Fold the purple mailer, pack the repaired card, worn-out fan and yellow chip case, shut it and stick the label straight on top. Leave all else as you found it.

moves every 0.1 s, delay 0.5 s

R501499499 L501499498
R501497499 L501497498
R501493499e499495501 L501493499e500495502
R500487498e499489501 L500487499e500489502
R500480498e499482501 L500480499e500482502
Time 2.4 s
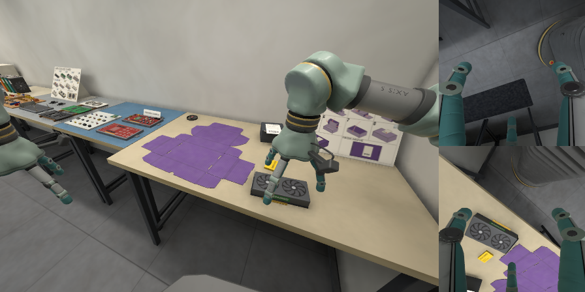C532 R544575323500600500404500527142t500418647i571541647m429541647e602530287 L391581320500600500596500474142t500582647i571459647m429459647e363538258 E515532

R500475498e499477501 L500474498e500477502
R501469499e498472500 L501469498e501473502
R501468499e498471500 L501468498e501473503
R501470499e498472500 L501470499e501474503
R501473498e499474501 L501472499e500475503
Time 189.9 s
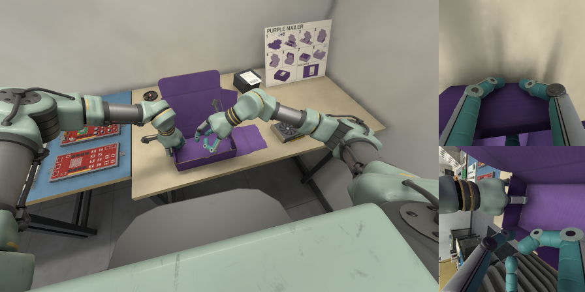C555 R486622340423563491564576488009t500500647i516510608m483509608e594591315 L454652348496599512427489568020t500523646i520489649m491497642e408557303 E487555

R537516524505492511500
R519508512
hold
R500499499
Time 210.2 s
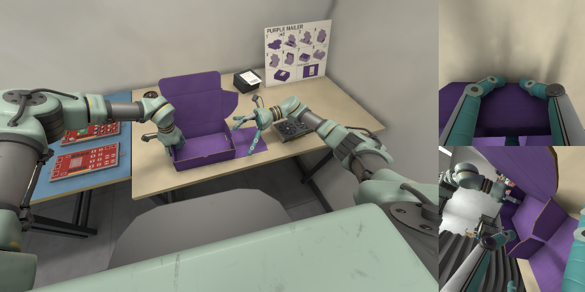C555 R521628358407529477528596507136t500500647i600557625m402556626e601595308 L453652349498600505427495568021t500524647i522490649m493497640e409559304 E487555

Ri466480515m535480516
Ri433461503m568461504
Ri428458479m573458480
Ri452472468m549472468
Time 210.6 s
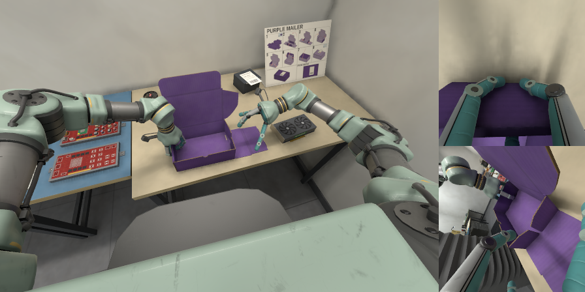C555 R524625359411541478540591510134t500500647i597556628m402556626e606590308 L453652349498600505427495568021t500524647i522490649m493497640e410559304 E487555

Rm519489478
Ri494496491m506497493
Ri497498496m503498495
hold
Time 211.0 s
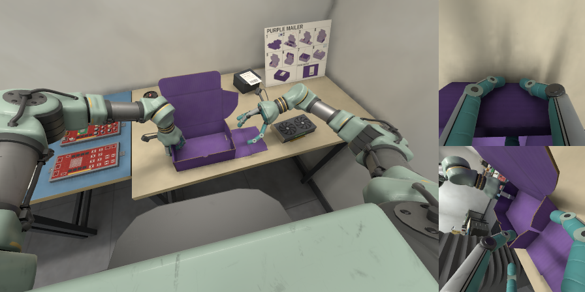C555 R524625359411541478539591510062t500500647i550529641m449529641e606590308 L453652349498600505427495568021t500524647i522490649m493497640e410559304 E487555

Rm501499497
R487498493499501497500
R467496482497505493500
R448495472495508489500
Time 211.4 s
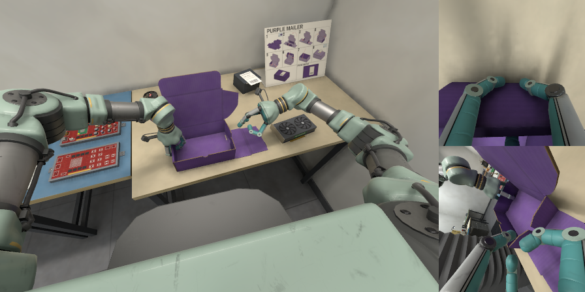C555 R524625359411541478539591510012t500500647i518510610m482511612e606590308 L453652349498600505427495568021t500524647i522490649m493497640e410559304 E487555

R438493465494510487500
R434492464494511487500
R433493464494512487500
R433496465494513488500
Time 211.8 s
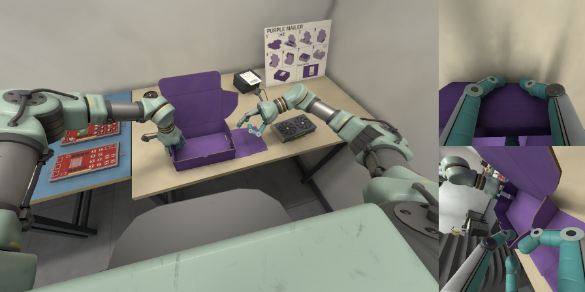C555 R523625358412542479541591509010t500500647i517509608m483510608e606590308 L453652349497600505427495568021t500524647i522490649m493497640e409559304 E487555

R433499467495514488500e461506521
R432502468495514489500
R432503469496515489500
R434509471496514490500
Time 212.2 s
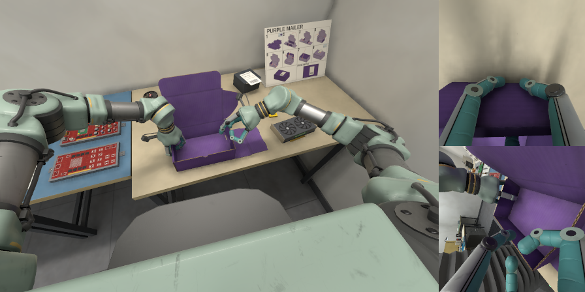C555 R503623348417553485554584499010t500500647i517509608m483510608e605590308 L453652349498600505427495568021t500524647i522490649m493497640e410559304 E487555

R437518473497512492500
R450523480498509494500
R470521488
R489517495
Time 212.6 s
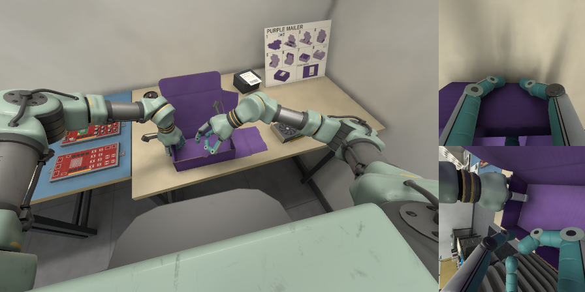C555 R481624337423564493564575485010t500500647i517509608m483510608e594592315 L453653349498600505427495568021t500524647i522490649m493497640e410559304 E487555

R500514499
R503511500
hold
hold
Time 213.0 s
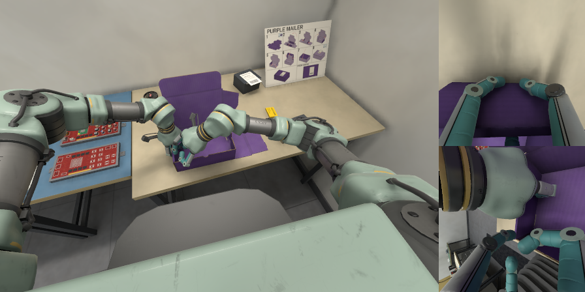C555 R461630329429570500568569474010t500500647i517509608m483510608e574597320 L454653349498600505427495568021t500524647i522490649m493497640e410559304 E487555

Rt500502499
Rt500503499
hold
R501504500t500504499
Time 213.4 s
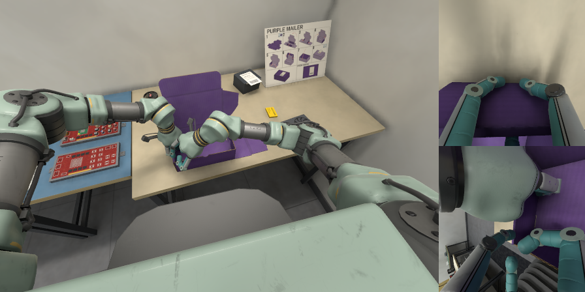C555 R460634329429570501568569473011t500499647i517509608m483510608e571600319 L454653349498600505427495568021t500524647i522490649m493497640e410559304 E487555

R503508501t500504498
R506512501
R508517502
R510520503t500506497
R508520503
Rt500510496
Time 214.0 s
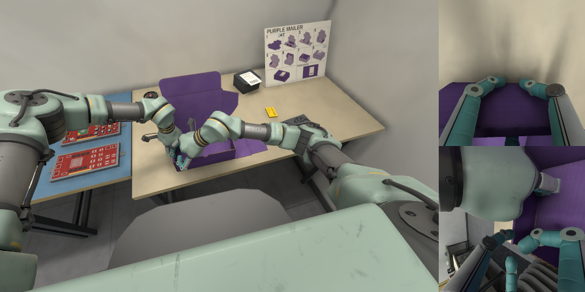C555 R460634329429570501567569474011t500498648i517509608m483510608e571600319 L454653349498600505427495568021t500524647i521490649m493497640e410559305 E487555

Lt500498499
Rt500513494 Lt500496499
Rt500515493 Lt500495499
Rt500516492 Lt500493498
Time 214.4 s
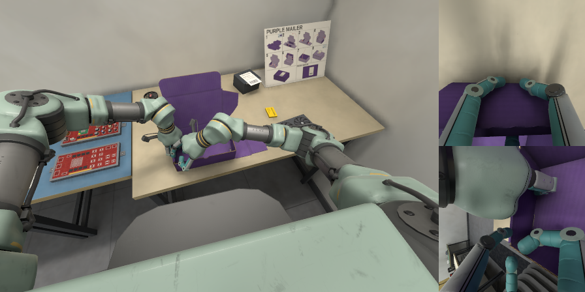C555 R461635329427569501566571475015t500492650i517509608m483510608e573601319 L453653350498600505427495568021t500524647i521491649m493497641e410560306 E487555

R503518504t500518491 Lt500492498
R504521505t500519490 Lt500491497
R506525505t500521489
R508528505t500522489
R508529505t500523488
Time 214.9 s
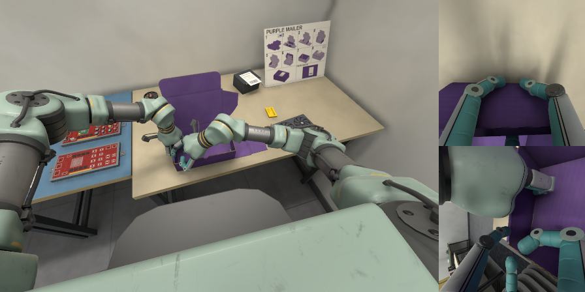C555 R462636330427568501566571475016t500490651i517509608m483510608e574602318 L453653350498600505427495568020t500524647i521491649m492497641e410560306 E487555

Rt500525486
R499500502500500500500t500527485 L499501502
Rt500529484
Rt500531483
Rt500528482
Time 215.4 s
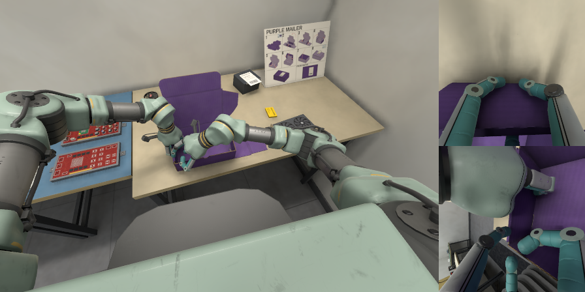C555 R462636330426567501565573476017t500489651i517509608m483510608e574603318 L453653350498600505427495568020t500523647i521490649m492497641e410560306 E487555

Rt500526482
R506506498
R504500498 L500501499
R505493498
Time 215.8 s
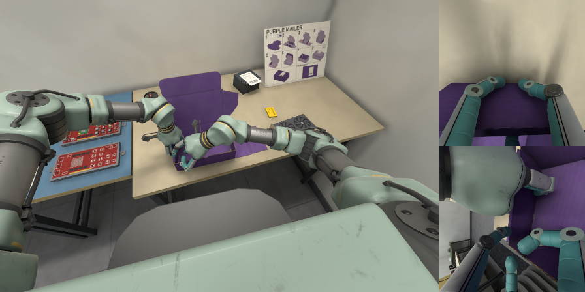C555 R462635330424565501563574477014t500494650i517509608m483510608e576603317 L453653350498600505427495568019t500521647i521489649m492495641e410560306 E487555

R517478504498500495500t500505496
R534466512497500494500t500485511
R552470520498496497500t500481513
R562480525499491504500t500484510
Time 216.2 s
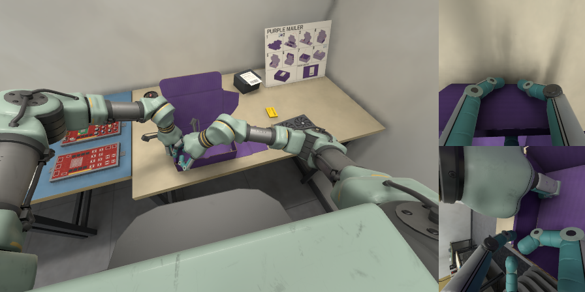C555 R461634329424565502563575478011t500502646i517509608m483510608e575603316 L454653349498600505427495568019t500520646i520488649m492494642e410559305 E487555

R567489528501487511500t500491505
R568492531503486515500
R568494532504487516500
R567495532505487517500
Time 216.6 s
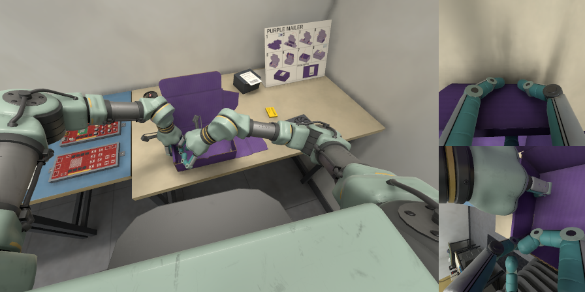C555 R466630330427568501566571476021t500517636i517509608m483509608e578598318 L453653349498600505427495568019t500520646i520488649m492494642e410559304 E487555

R565501533506487518500
R563507534506487518500
R559514534507488518500
R555519533507490518500
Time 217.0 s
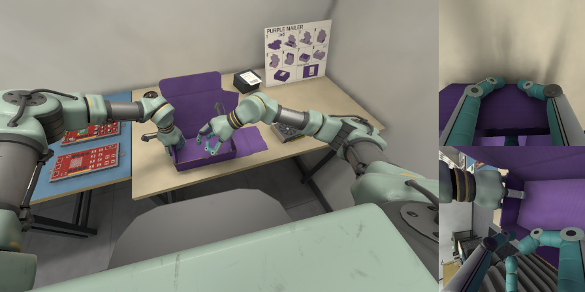C555 R487624338423563492563576483010t500501646i517509608m483509608e597590314 L453653349498600505427495568019t500520646i520488649m492494642e409559304 E487555

R541517525506493514500
R523510514503496509500
hold
hold
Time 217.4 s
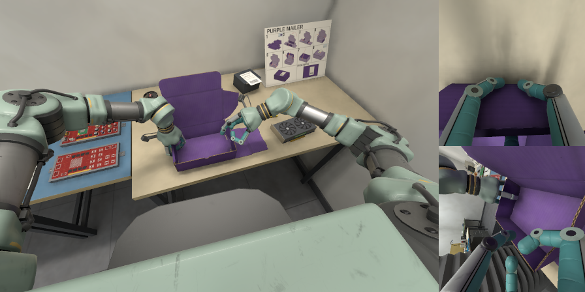C555 R509624350414548483549587496010t500500647i517509608m483509608e607590307 L453653349498600505427495568019t500520646i520488649m492494642e409559304 E487555

hold
hold
Rt500498501i500501502m500500502
Rt500479506i508505516m492505516
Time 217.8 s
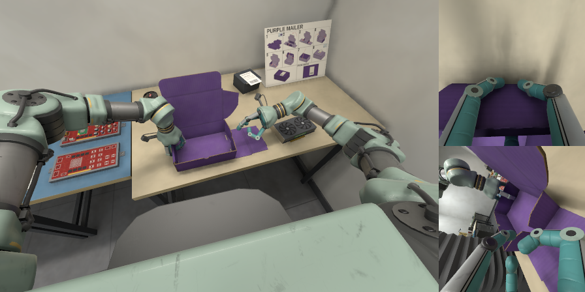C555 R525630359409534477533594505010t500500647i517509608m483509608e603593307 L453653349498600505427495568019t500520646i520488649m492494641e409559304 E487555

Rt500440506i536521533m465521533
Rt500413491i562536527m438536527
Rt500418479i569539505m431540505
Rt500449477i549528488m451528488
Rt500476484m477513486
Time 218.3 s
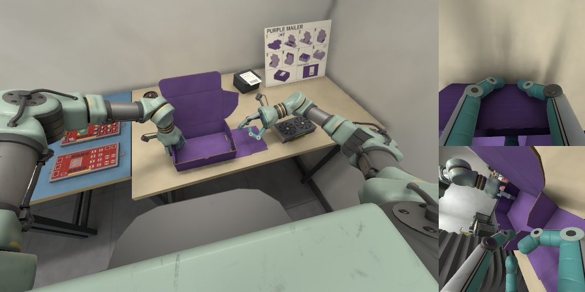C555 R525630359408533477532594506011t500499647i517510609m483510610e603593308 L453653349498600505427495568019t500520646i520488649m492494641e409559304 E487555

Rt500489491i508505493
hold
hold
Ri503502497m497502497
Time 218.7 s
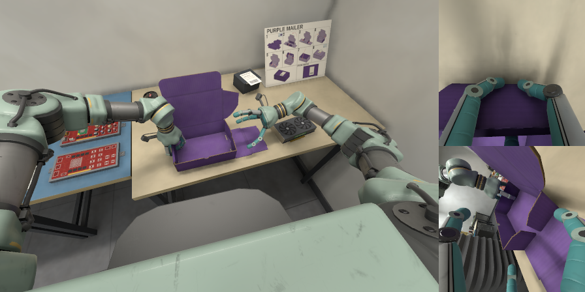C555 R525630359408533477532594506142t500408640i581547639m418547639e603593308 L453653349498600505427495568019t500520646i520488649m492494641e409559304 E487555

hold
Ri502501498
hold
hold
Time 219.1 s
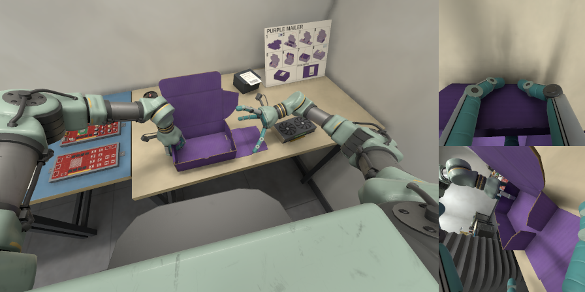C555 R525630359408533477533594506142t500391627i596555628m405555629e603593308 L453653349498600505427495568019t500520646i520488649m492494641e409559304 E487555

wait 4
R491501498500500504500
R483503497499500509500
R476505495499499513500
R474505495498499514500
R473505494498500514500
R473504493497500513500
R477502493498500510500
R482500494
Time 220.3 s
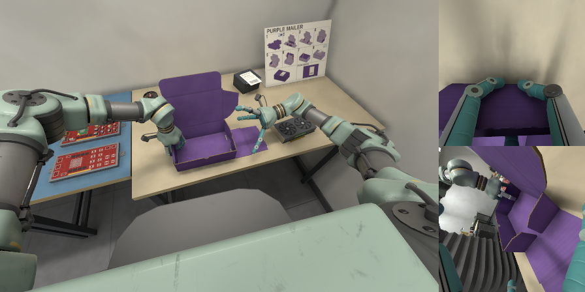C555 R523630359407530477529596506142t500391627i597556627m403556627e601595308 L453653349498600505427495568019t500520646i520488649m492495641e409559304 E487555

R486499495
R488498496
hold
hold
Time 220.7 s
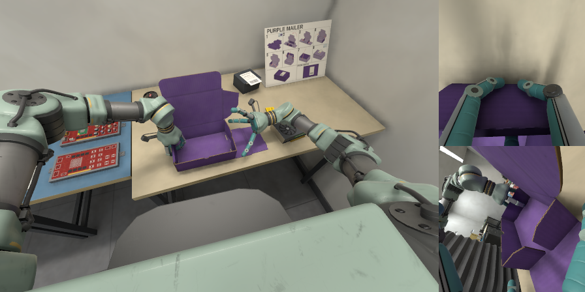C555 R515632357404514476513599503142t500391627i597556627m403556627e593601308 L453653349498600505427495568019t500520646i520488649m492494641e409559304 E487555

Rm498501499
Rm498501498
hold
Ri501501499m500499500
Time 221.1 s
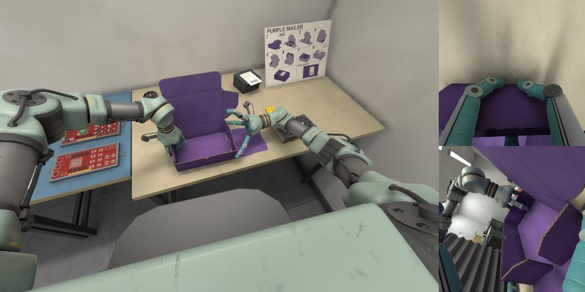C555 R509632356404509475508600503142t500391627i597556627m403556627e590604308 L453653349498600505427495568019t500520646i520488649m492494641e409559304 E487555

R499499498t500509507i498499502m512493509
Rt500502501i495497504m505497505
R499500499t500503502i492495508m506497506
R499500499m503499503
R499501499
hold
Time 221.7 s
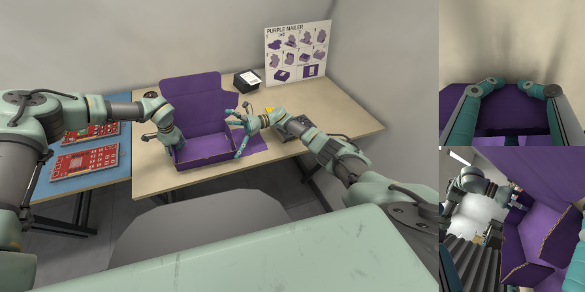C555 R508632356404509475508600502142t500391627i598557626m402556627e590604308 L453653349498600505427495568019t500520646i520488649m492495641e409559304 E487555

R499500498t500501500
R499500498m504499503
Ri495498504
R499500498
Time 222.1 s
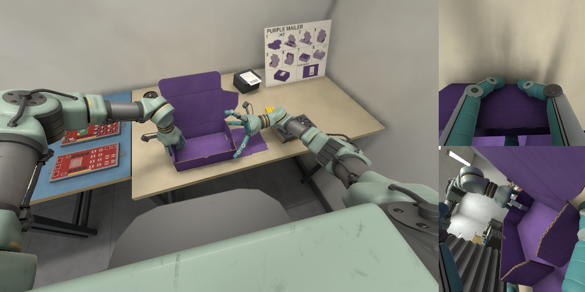C555 R509633356404509475509600502142t500395630i595554629m406553630e590604308 L453653349498600505427495568019t500520646i520488649m492495641e409559304 E487555

hold
hold
hold
hold
hold
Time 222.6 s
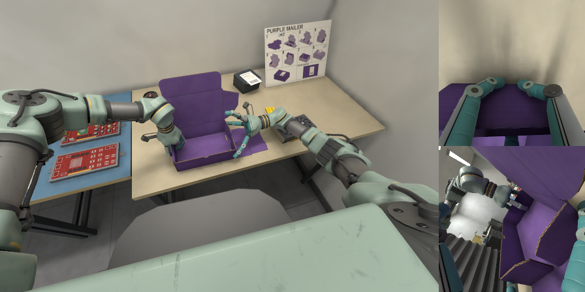C555 R509633356403509475509600502142t500396630i595553630m406552631e590604308 L453653349498600505427495568019t500520646i520488649m492495641e409559304 E487555

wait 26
Ri495499504m505500504
Ri487495510m513495510
hold
hold
Ri490497507m510497507
Rm510498506
hold
hold
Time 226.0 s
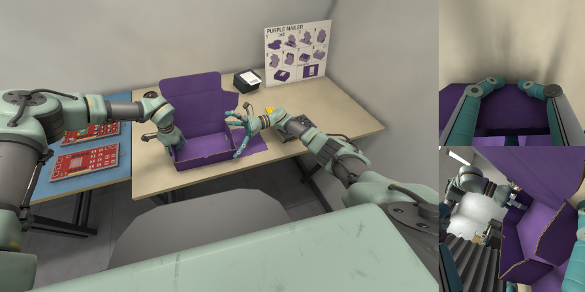C555 R509634356404509475509600502142t500396630i594552631m407551633e590604308 L453653349498600505427495568019t500520646i520488649m492495641e409559304 E487555

hold
Ri488495508m511496508
Ri487495509m513494509
Ri488495508
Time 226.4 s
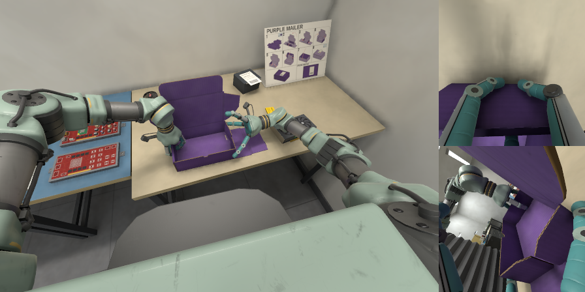C555 R510634356404510475509600503142t500396630i591550634m410550635e590604308 L453653349498600505427495568019t500520646i520488649m492495641e409559304 E487555

Ri489497507m514495508 Lt500503500
Lt500505500
Rm513497507 Lt500506500
Rm512498507 Li494496499m508504496
